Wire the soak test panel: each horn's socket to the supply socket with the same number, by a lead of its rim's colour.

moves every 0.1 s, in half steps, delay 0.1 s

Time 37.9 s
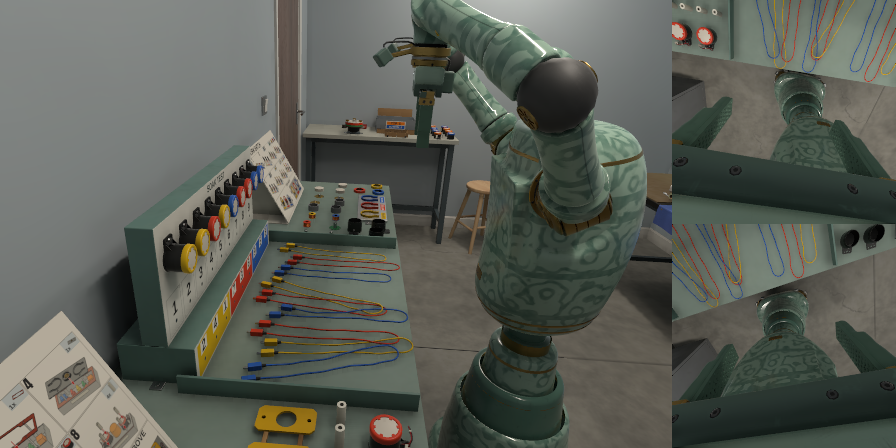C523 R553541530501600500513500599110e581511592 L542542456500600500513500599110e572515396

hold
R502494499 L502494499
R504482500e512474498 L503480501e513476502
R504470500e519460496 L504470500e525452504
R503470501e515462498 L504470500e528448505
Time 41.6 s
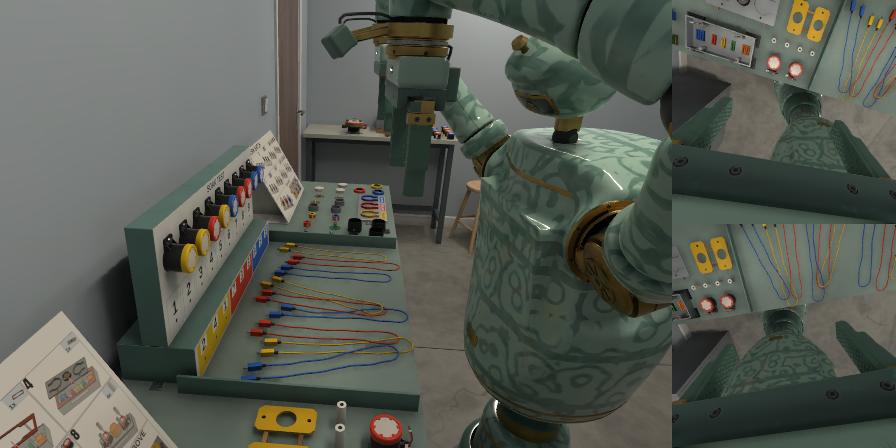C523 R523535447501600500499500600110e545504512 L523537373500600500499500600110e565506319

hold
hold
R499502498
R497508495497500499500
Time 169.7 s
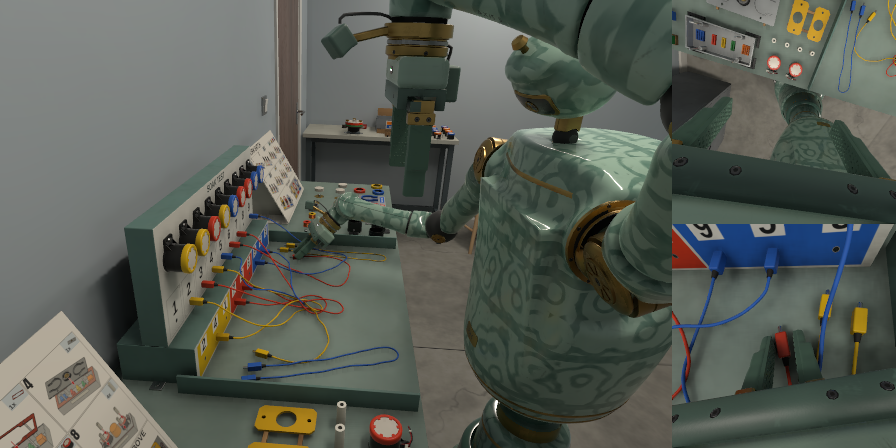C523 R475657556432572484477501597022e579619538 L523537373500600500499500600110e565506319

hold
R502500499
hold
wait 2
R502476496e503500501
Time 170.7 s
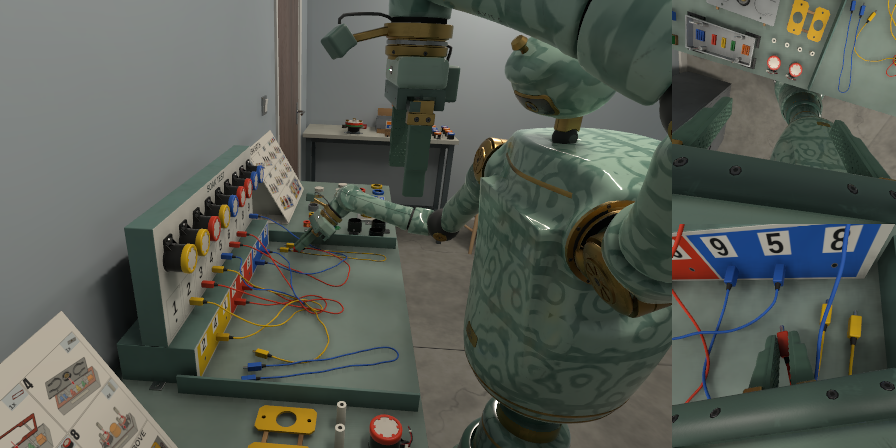C523 R476642554432572485479500598012e581616542 L523537373500600500499500600110e565506319

R490414439500506500500e490488510
R478444416500512500500e475506489
R469470400498516501500e464518470
R464490396498518501500e456526456
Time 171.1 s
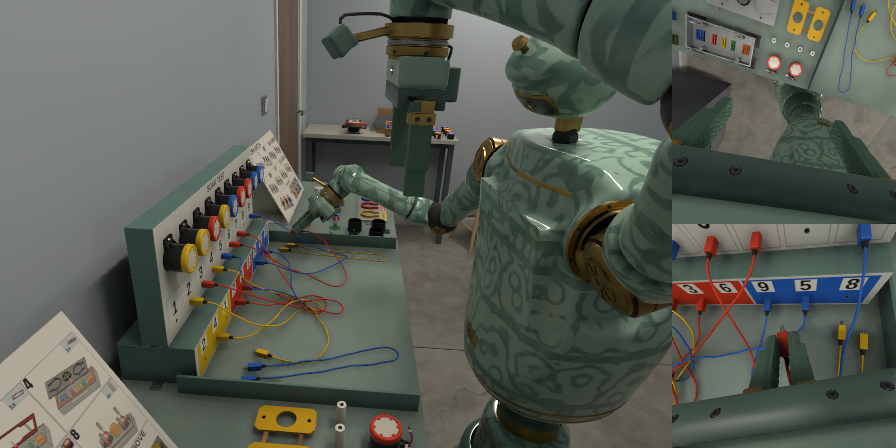C523 R473630541431572490485500599012e577616541 L523537373500600500499500600110e565506319

R463498394498518501500e451530445
R463502394500518500500e446530437
R462506397500518500500e445528428
R457528412500516500500
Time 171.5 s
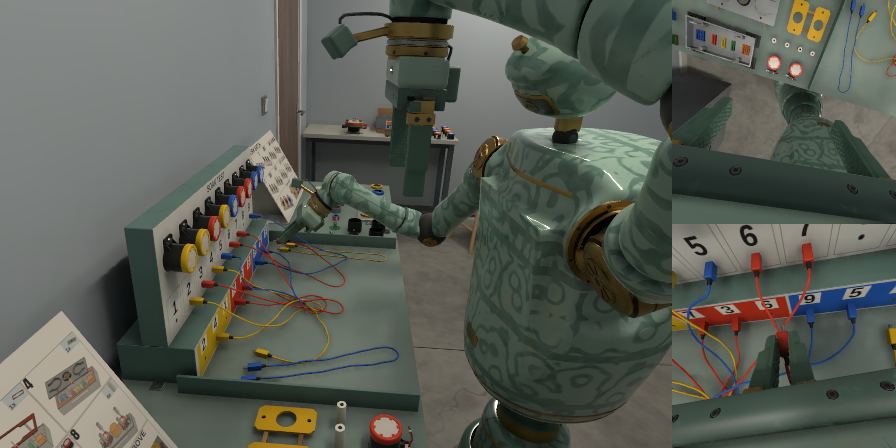C523 R465630519431572499498500600012e566622528 L523537373500600500499500600110e565506319

R455554433498512501500
R457574474
R465576515501502502500
R480548546
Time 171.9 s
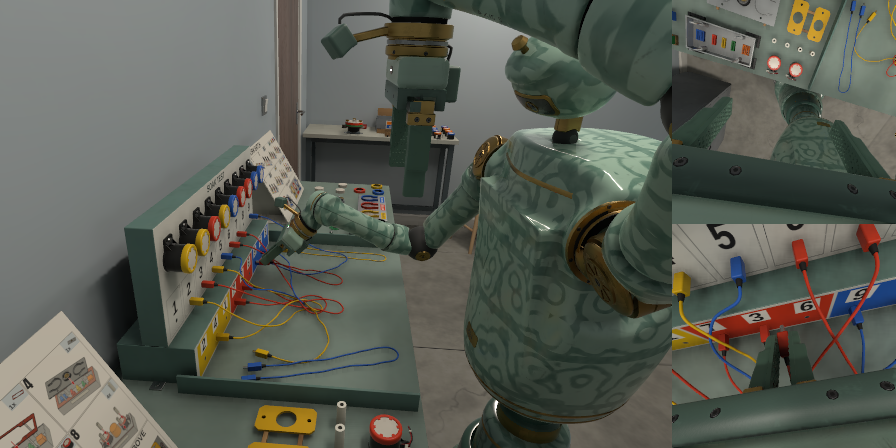C523 R456642508431572504505500600012e561624519 L523537372500600500499500600110e565506319

R495514556
R502498540
hold
hold
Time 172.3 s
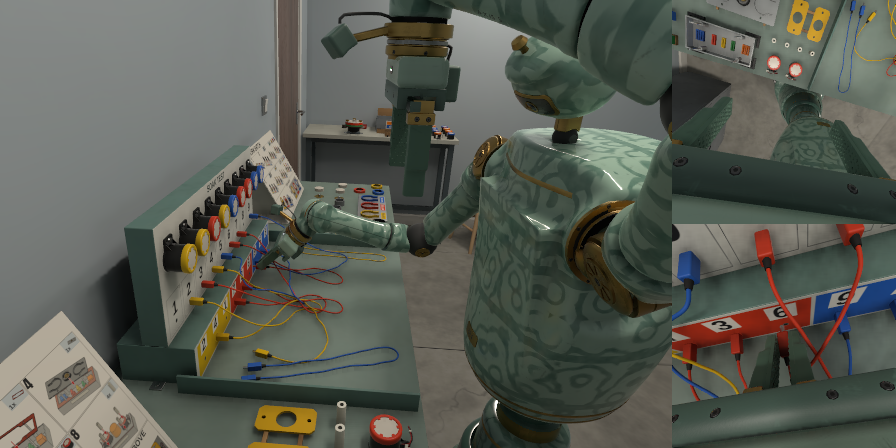C523 R454645516430572504505500600012e562623523 L523537373500600500499500600110e565506319

hold
R500514500
R498528501499502503500
R497530502
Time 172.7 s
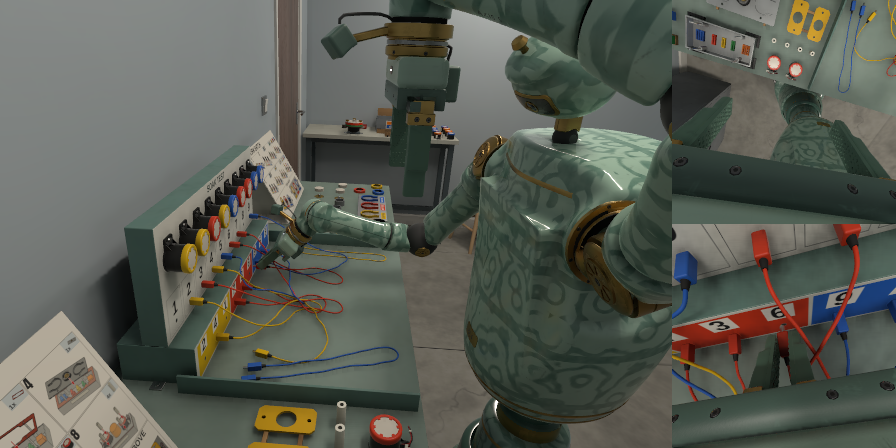C523 R454647516430572504506500600012e563623523 L523537373500600500499500600110e565506319

R494524501
R493516499
R491506500
R489500501
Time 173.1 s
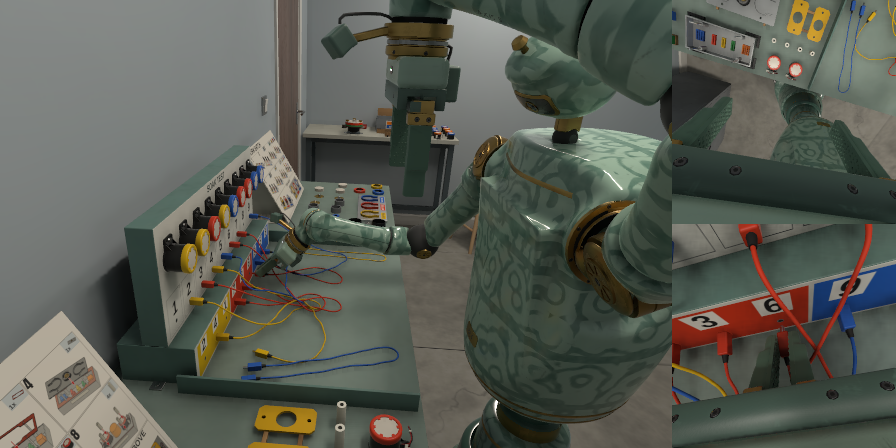C523 R453652516430571505506500600012e562623522 L523537373500600500499500600110e565506319

R485498502
R482500501
R480498502
R476498502
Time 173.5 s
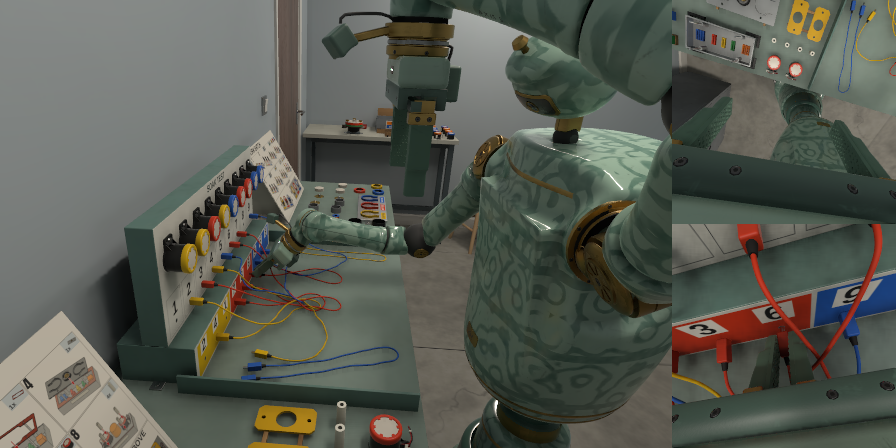C523 R450652516430572504506500600012e559622521 L524537372500600500499500600110e565506319

R474500503499500503500
R475500505
R481500504
R495500503
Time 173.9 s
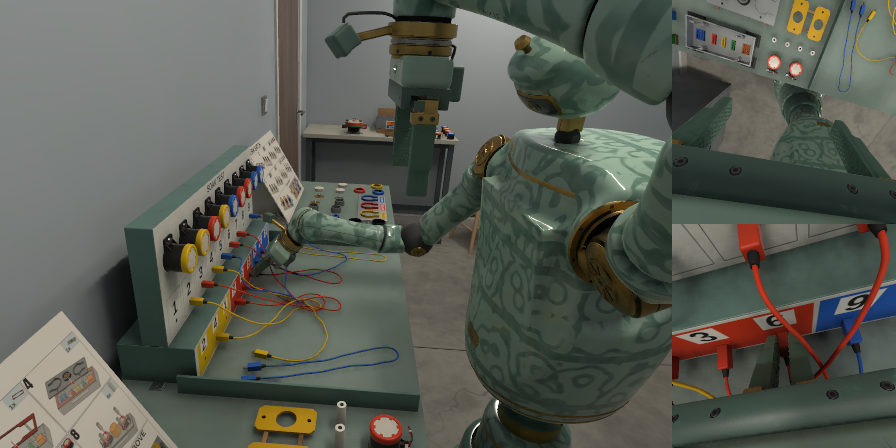C523 R449652516431572504506500600012e558622521 L524537372500600500499500600110e565506319

R503500501
R504500500
hold
hold
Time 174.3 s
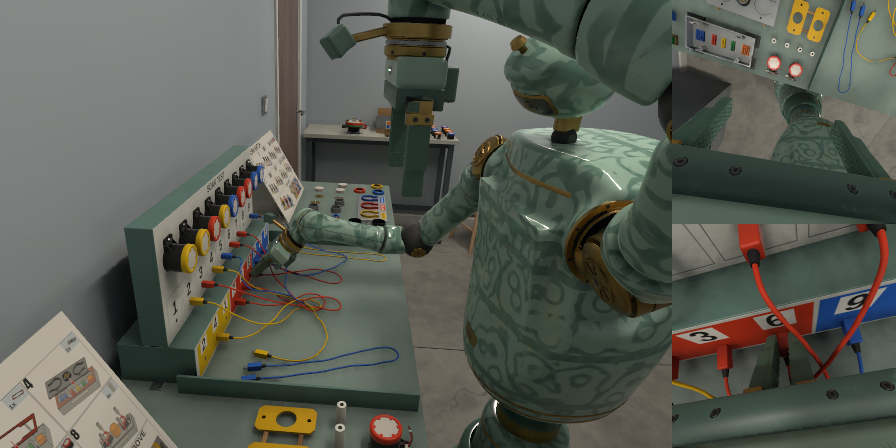C523 R449652516429571504506500600012e559622521 L523537373500600500499500600110e565506319

hold
R503500501500500500510
R503500501500500500509
R504494500
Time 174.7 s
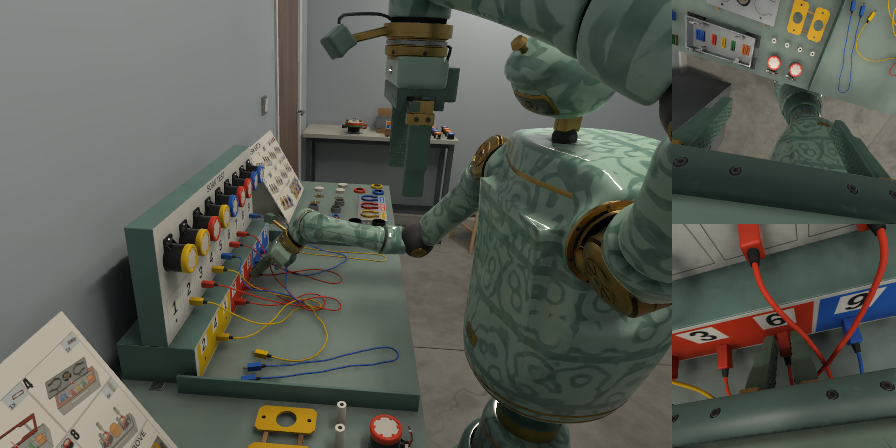C523 R449652516430571504506500600022e559622521 L523537373500600500499500600110e565506319

R515478498
R532458500
R552438510
R564432523500502500500
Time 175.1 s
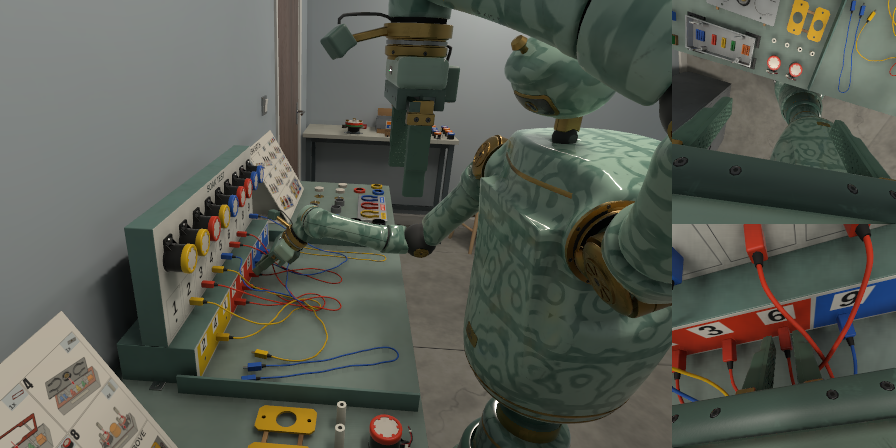C523 R454646516429571504506500600021e564623524 L523537373500600500499500600110e565506319

R564444551499506498500
R558464578499508498500
R552482595501508497500
R547494600501508497500
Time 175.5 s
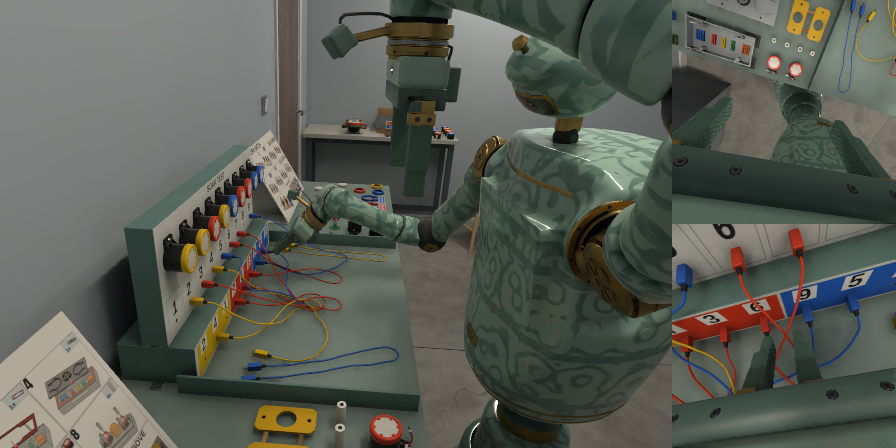C523 R466636529430571507510500599021e573621534 L523537373500600501499499600110e565506319

R545500603499508498500
R542506603499508498500
R541514601502508499500
R539522593
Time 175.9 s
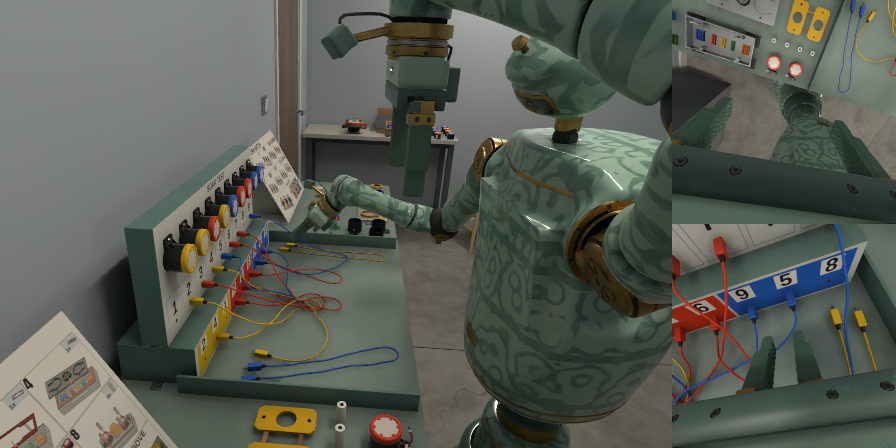C523 R475637550431572511516500599021e583616542 L523537373500600501499499600110e565506319

R532526576
R522522554500502500500
R512512530
hold
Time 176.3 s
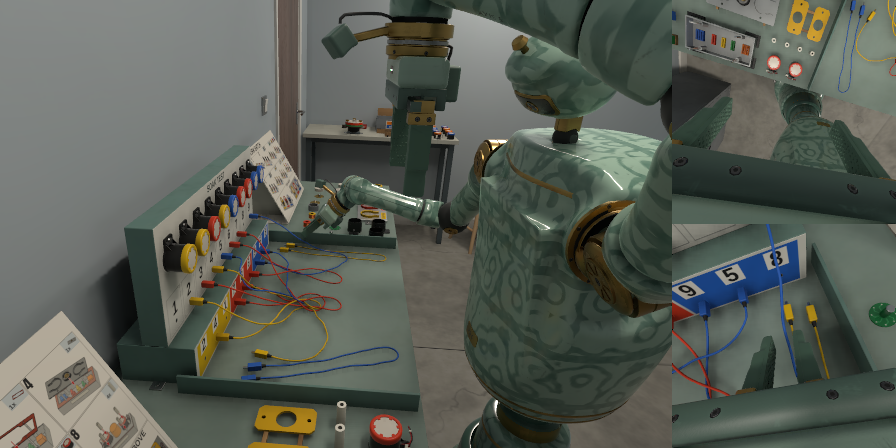C523 R481642565432572512518500598021e589614545 L523537373500600500499500600110e565506319

hold
hold
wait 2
R499500498
hold
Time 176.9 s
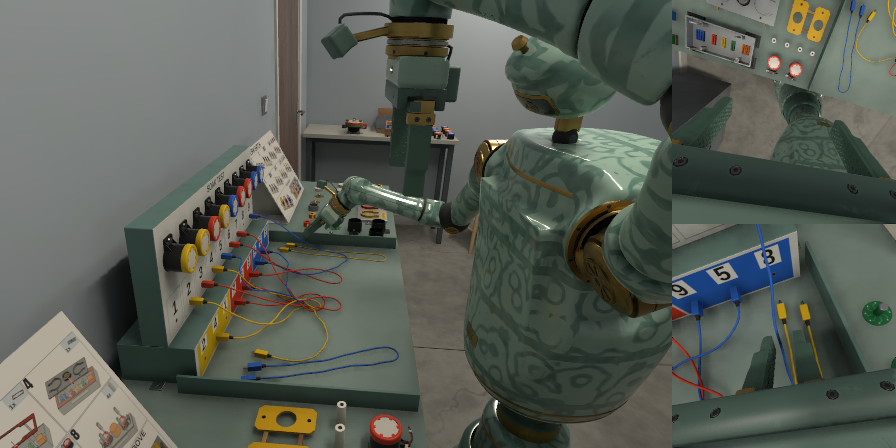C523 R481642565432572512518500598021e589614545 L523537373500600500499500600110e565506319

hold
R502500499
hold
R499500503
R487504517500498500500
R474512531e468496500
R456528536500498500500e448498493
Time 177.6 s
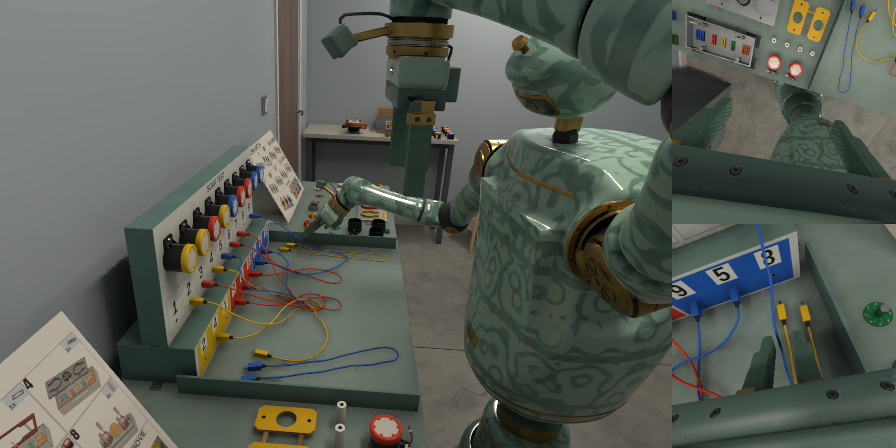C523 R480643567432572512517500599021e586613545 L523537373500600500499500600110e565506319

R443540530e435500486
R447540521
R459532509
R471522498
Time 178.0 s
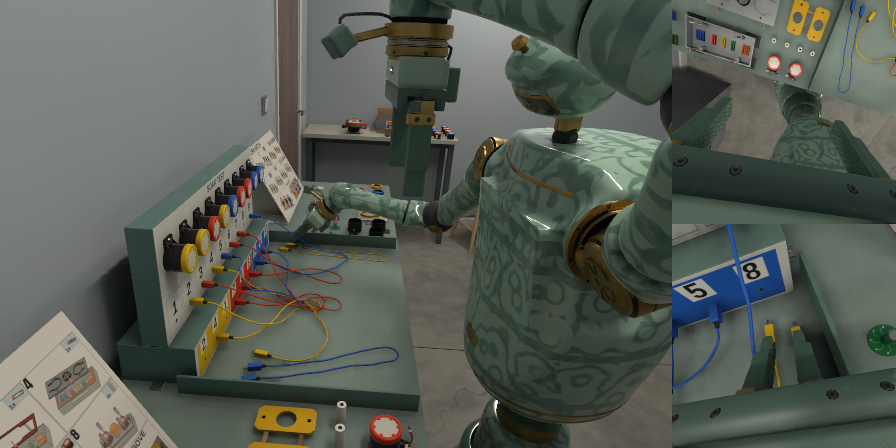C523 R469651572432572511516500599021e574613542 L523537373500600500499500600110e565506319

R477516488
R484510479
R488508475
R494516481
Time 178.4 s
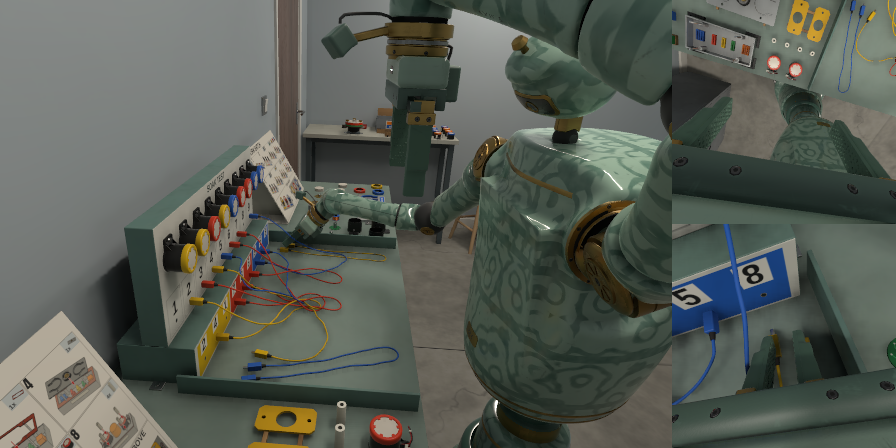C523 R464654569432572511516500599021e570614540 L523537373500600500499500600110e565506319

R498522492
R500518500
hold
hold
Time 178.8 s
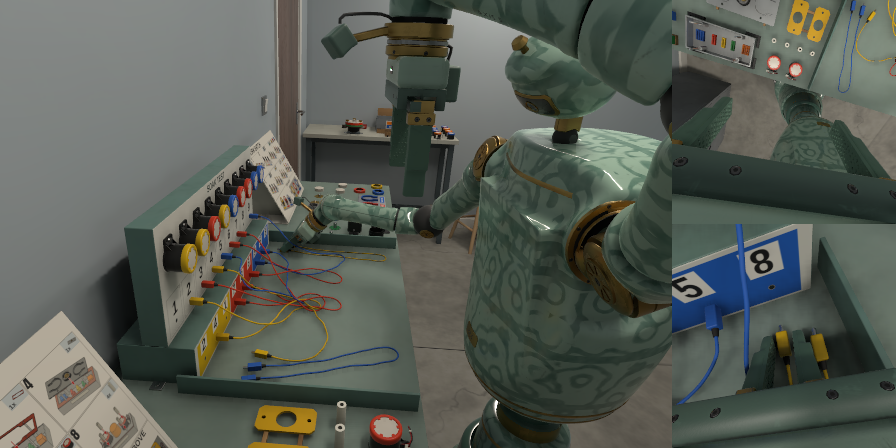C523 R464658568432572511516500599021e570615538 L523537373500600500499500600110e565506319

R502498499500500500479
hold
hold
hold
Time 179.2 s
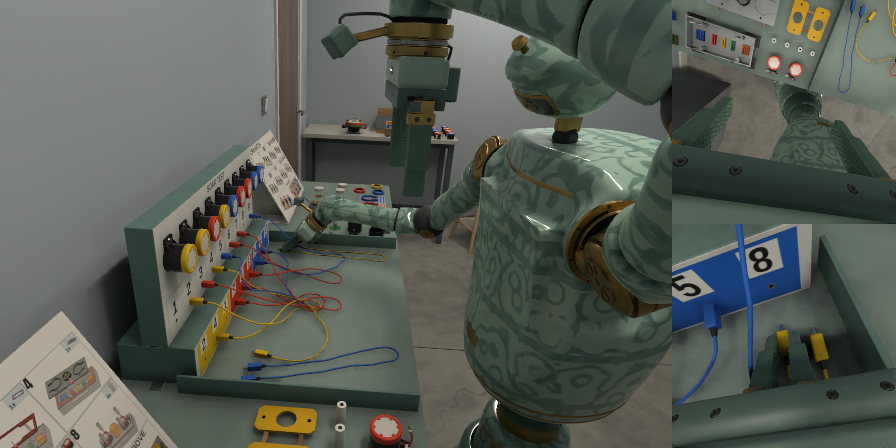C523 R464658568432572511516500599012e570615538 L523537373500600500499500600110e565506319

R502496499
R511486499
R523470503
R529452518
R525436532
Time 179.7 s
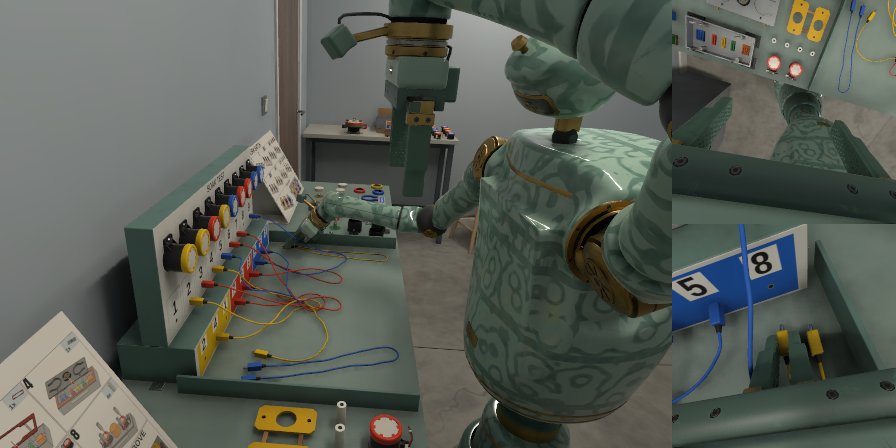C523 R468652569432572511517500599012e574614541 L523537373500600500499500600110e565506319

R519422533
R515414526
R513408518
R512412514e500468525
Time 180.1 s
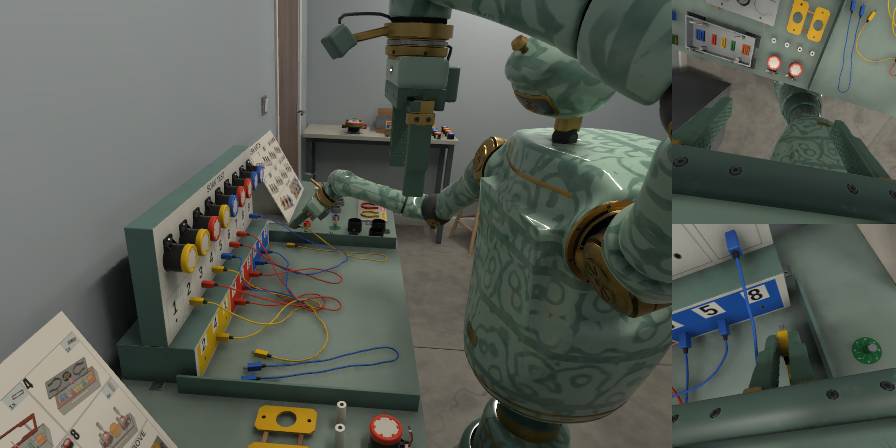C523 R471635575432572511516500599012e577607548 L523537373500600500499500600110e565506319

R510426510
R506448506
R502472503
hold
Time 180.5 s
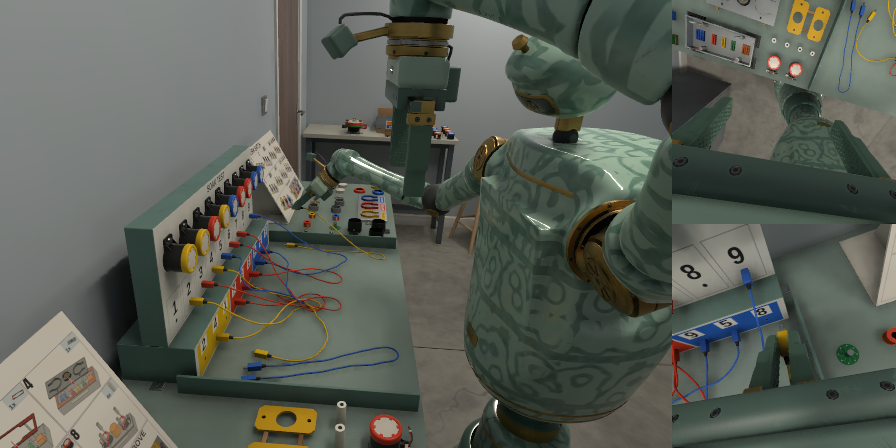C523 R472623577432572511516500599012e576603551 L523537373500600500499500600110e565506319

hold
R501500497
R498502480500498500500
R497504458
R494504432500498500500
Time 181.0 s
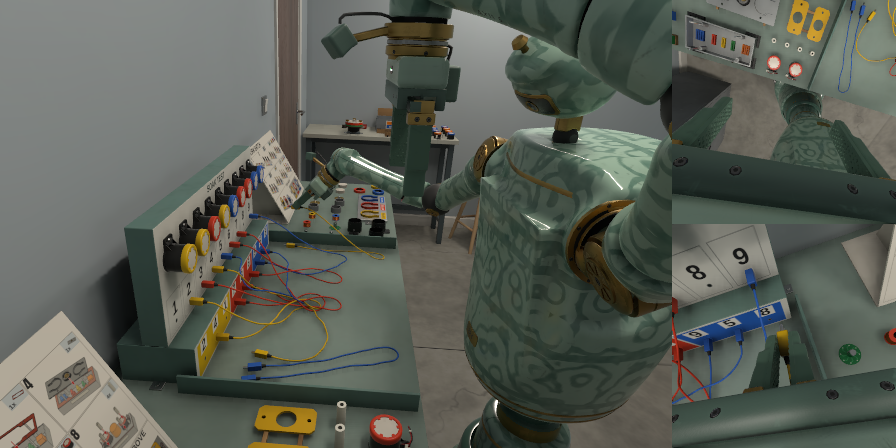C523 R472624573432572511516500599012e577604551 L523537373500600500499500600110e565506319

R491506411
R488508399500496500500e489528476
R486508391e483530470
R486508391500496500500e479530468
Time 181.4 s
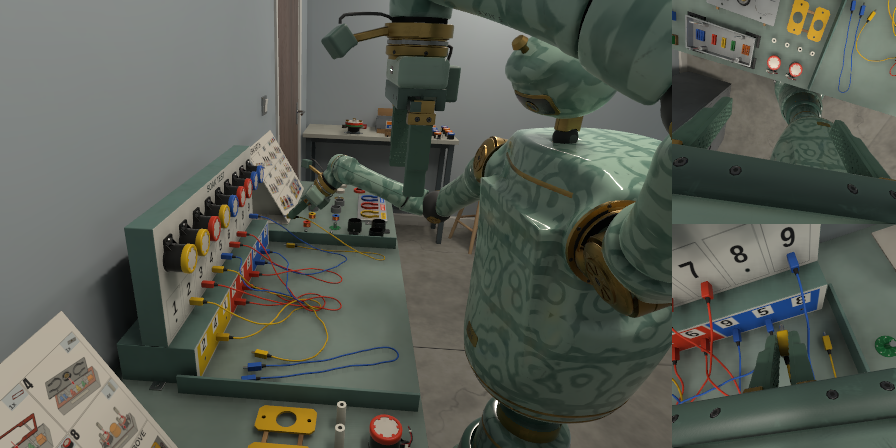C523 R469625553431572510514500599012e575609546 L523537373500600500499500600110e565506319

R488508390
R488510390500496500500
R489508391
R488508390497496499500
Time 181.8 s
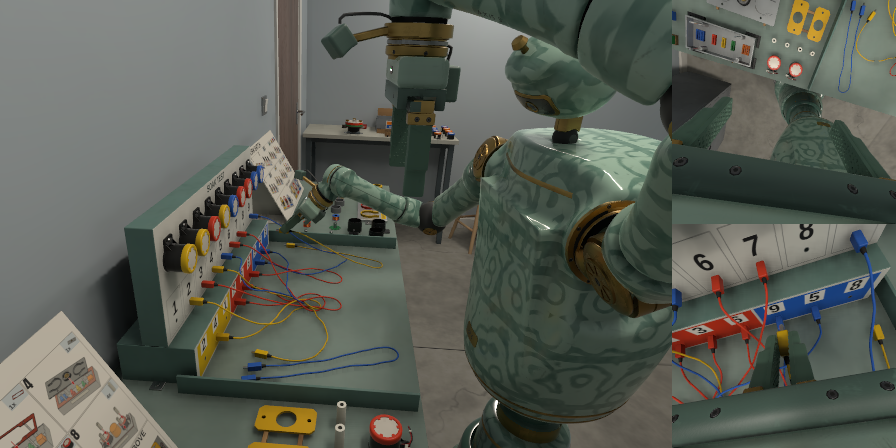C523 R467627530431572509512499599012e570615539 L523537373500600500499500600110e565506319

R488508390
R487508392500496500500
R486508391
R489508391500496500500
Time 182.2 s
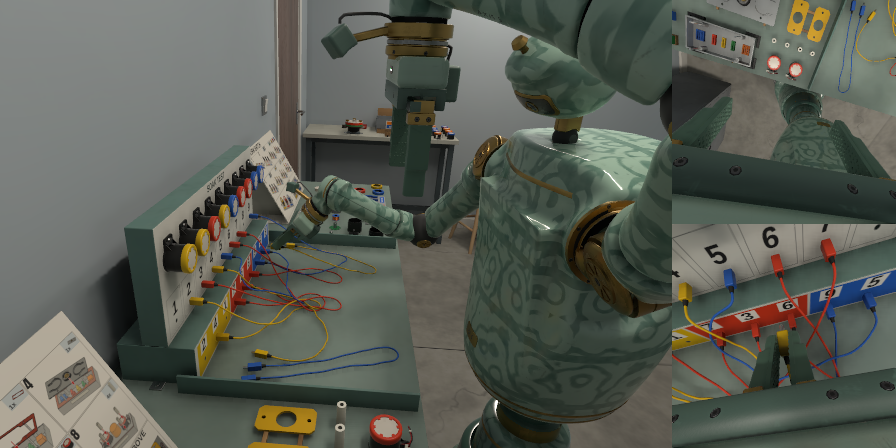C523 R464629507431572507510499600012e562620527 L523537373500600500499500600110e565506319

R489508391
R488508390498496501500
R486510391
R486508391
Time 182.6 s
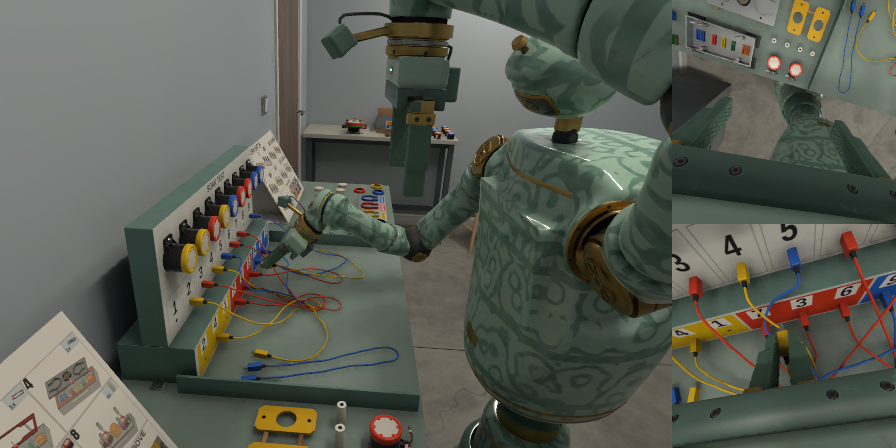C523 R461631481431572505508500600012e555624512 L523537373500600500499500600110e565506319

R487510392500498500500
R484518392500496500500
R479530402500496500500
R470554434
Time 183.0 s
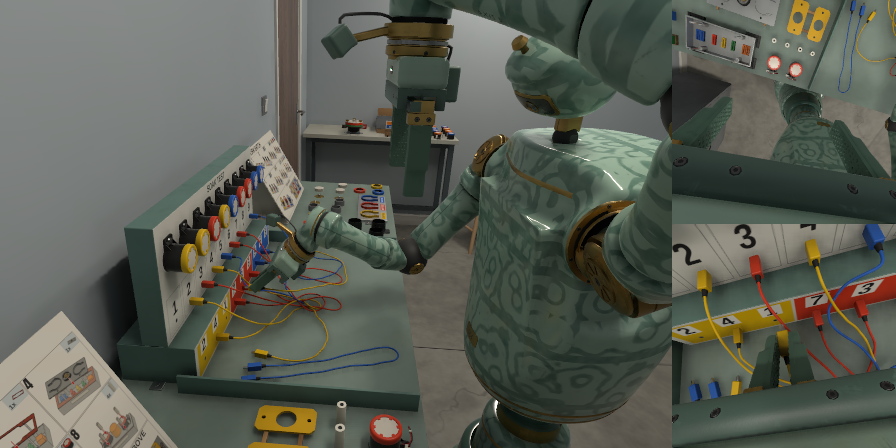C523 R458635461431572505506499600012e550624497 L523537372500600500499500600110e565506319

R464572472e486490496
R472556511
R484524537
R495504532
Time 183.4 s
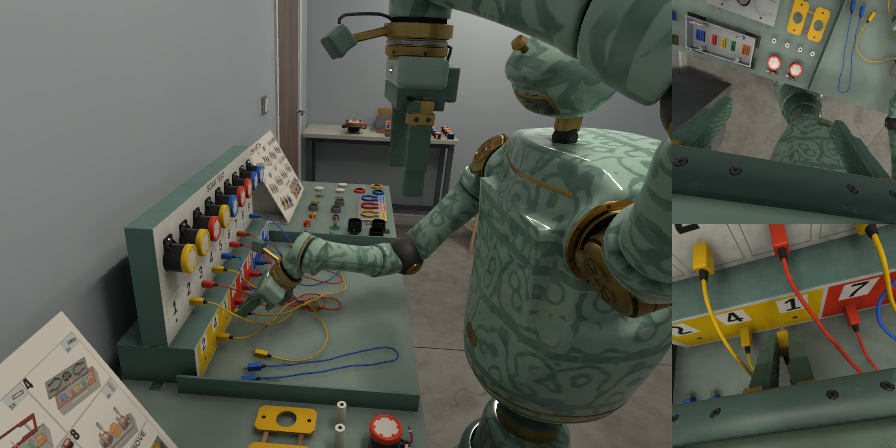C523 R452645461431572504506500600012e548623498 L523537373500600500499500600110e565506319

hold
R499500503
hold
R499500503
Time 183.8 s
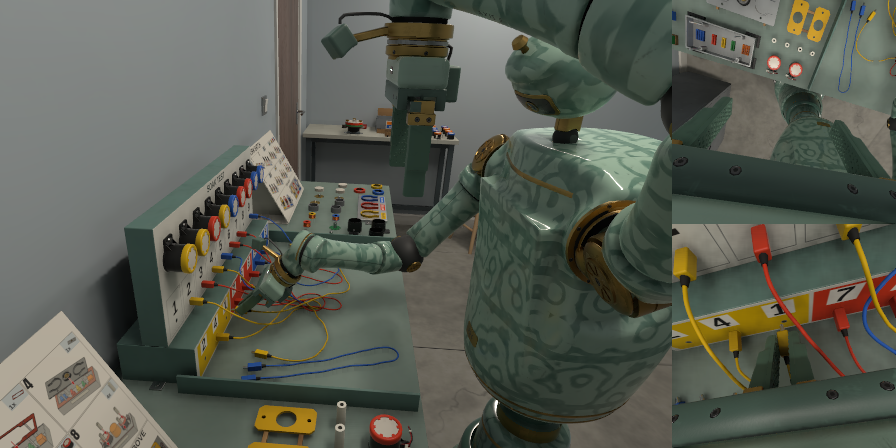C523 R452645462431572504505500600012e548622500 L523537372500600500499500600110e565506319

R498512504
R494526506501500502500
R493530504
R494524501
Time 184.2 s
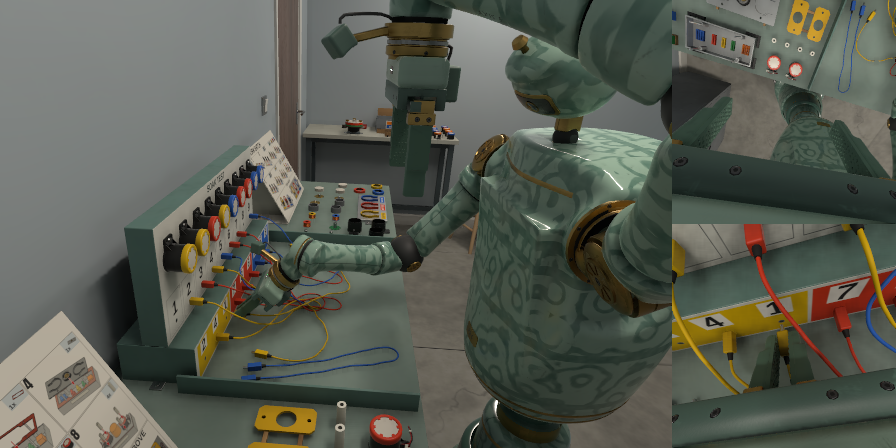C523 R451650463430572504505499600012e548623500 L523537373500600500499500600110e565506319

R493512499
R491504500
R488500500
R485500502
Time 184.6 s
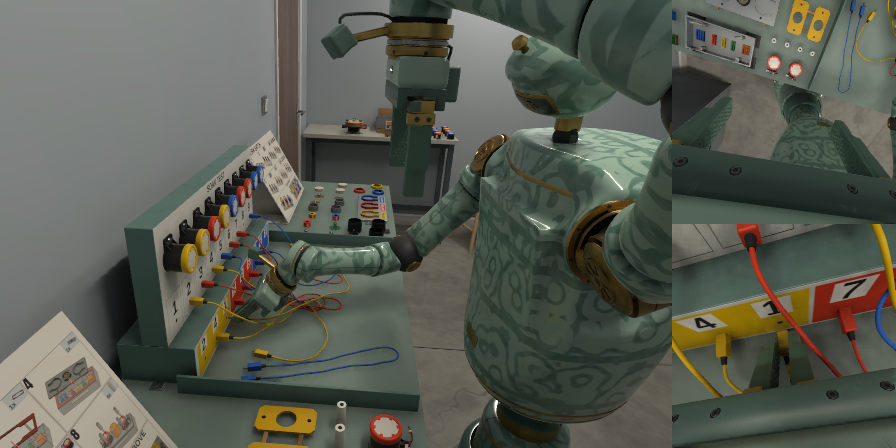C523 R449652463430572504505499600012e547622500 L523537373500600500499500600110e565506319

R482500501
R479498503
R477500504
R474500503
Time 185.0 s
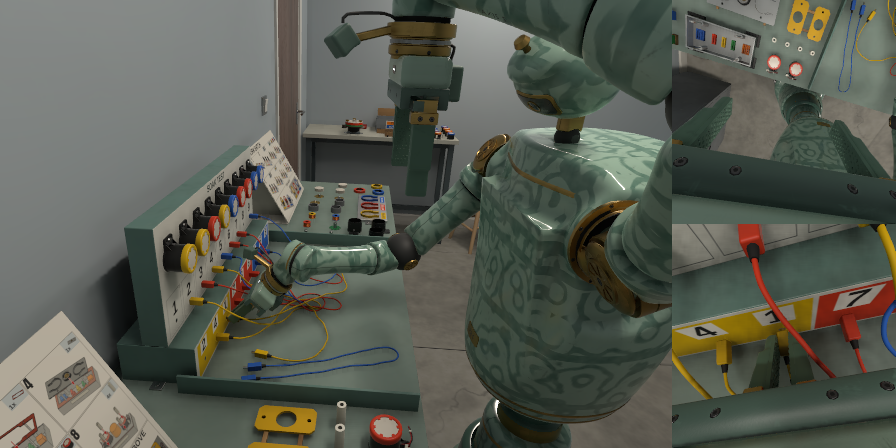C523 R446652463431572504505499600012e545620498 L524537372500600500499500600110e565506319

R479500503
R481500504
R490500503
R499500503
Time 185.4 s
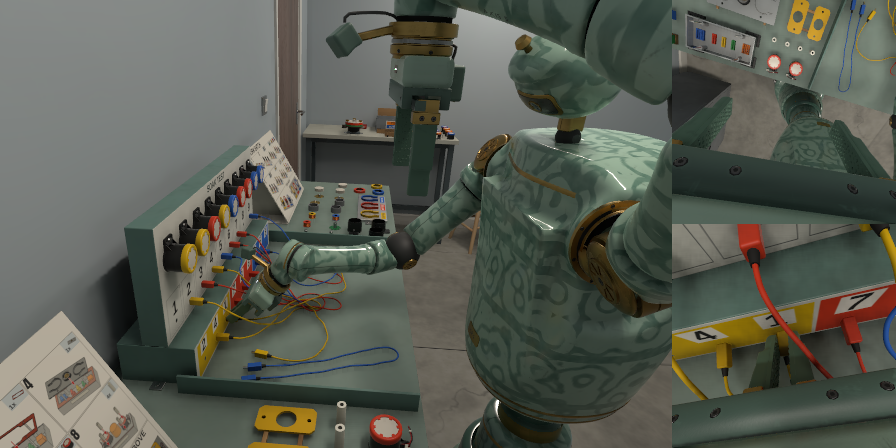C523 R446652463431572504505499600012e545620498 L523537373500600500499500600110e565506319

R502500503
hold
R501500502
hold
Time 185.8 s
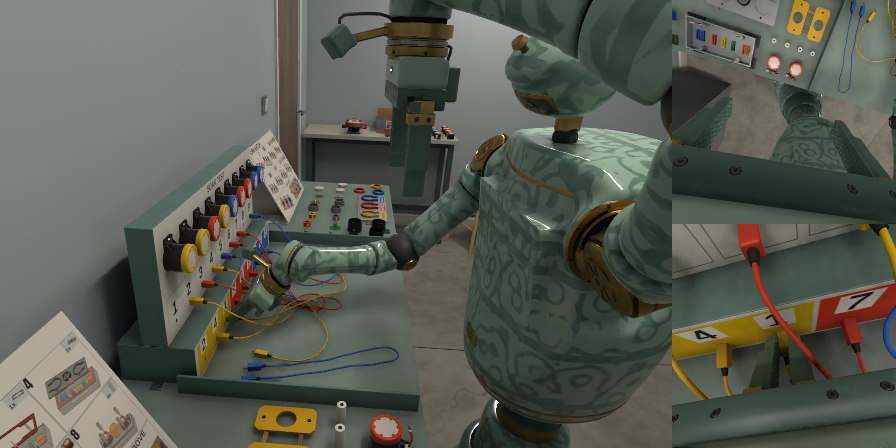C523 R446652463430572504505499600012e546621499 L523537372500600500499500600110e565506319

R501500502500500500510
R501500502500500500509
hold
hold
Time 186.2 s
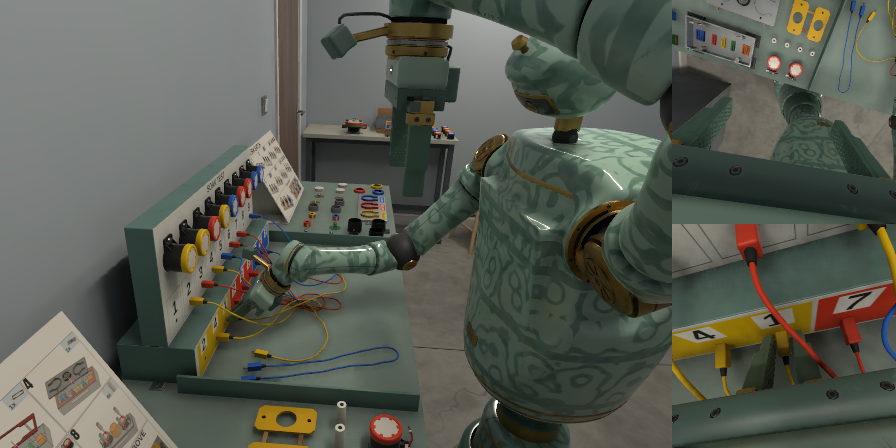C523 R446652463430572504505499600021e546621499 L523537373500600500499500600110e565506319

R504494500
R518476499e505504509
R535454501e513508511
R554436513500504500500e525516516
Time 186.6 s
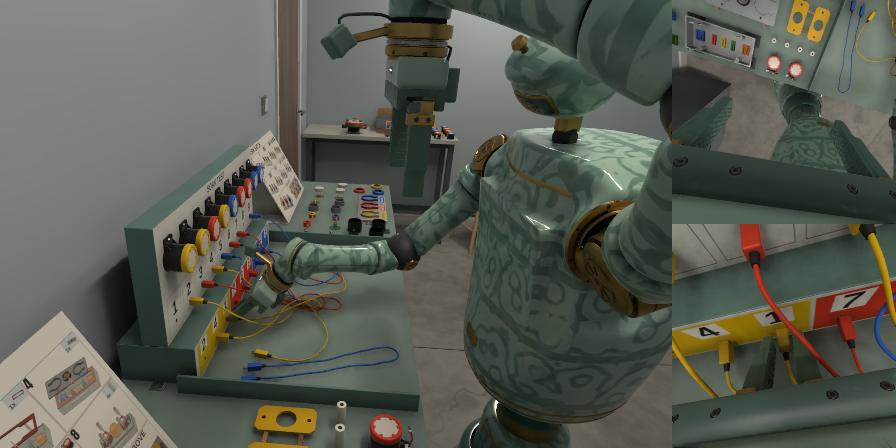C523 R450647463430572504505499600021e547622500 L523537373500600500499500600110e565506319

R562430536500508500500
R557448569500514500500
R545470596500518500500
R536488613502520499500
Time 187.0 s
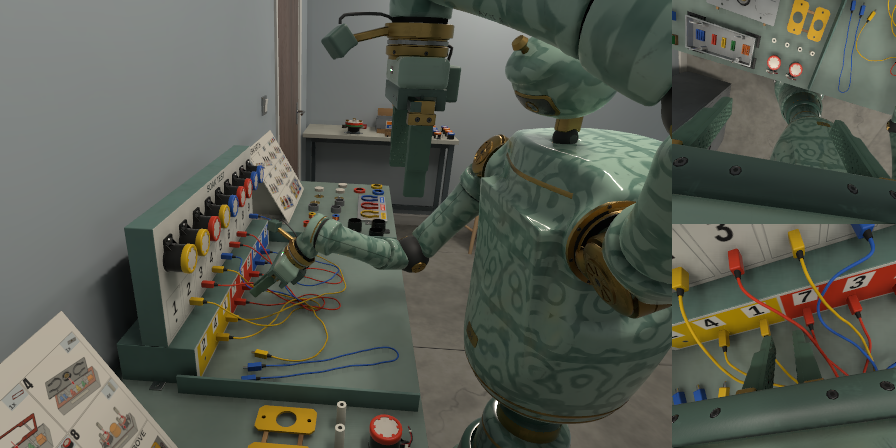C523 R461637476431572510514500599021e555626506 L523537372500600501499499600110e565506319

R531494616502520499500e538502554
R530498618500522500500e538498559
R529498617500520500500
R530498614500520500500
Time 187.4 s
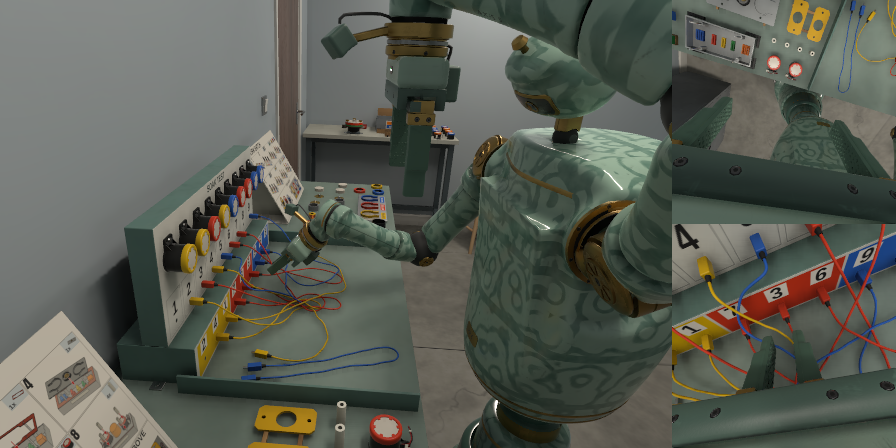C523 R467636500433572520528500596021e563626518 L523537373500600501499499600110e565507319

R531496616502520499500
R531496616502522499500
R530498614500522500500e537484548
R528500615500520500500
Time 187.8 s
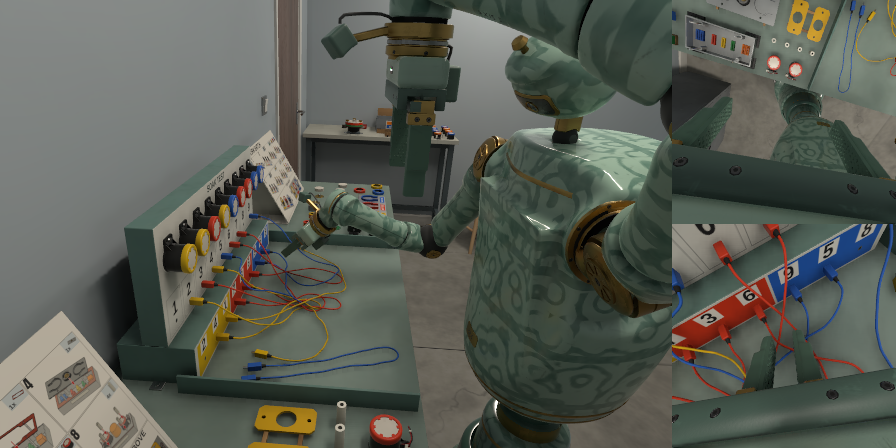C523 R473636525437572530542499591021e571624528 L523537373500600501499499600110e565506319

R527504613500516500500
R529512612500512500500
R530520609500510500500
R527526609
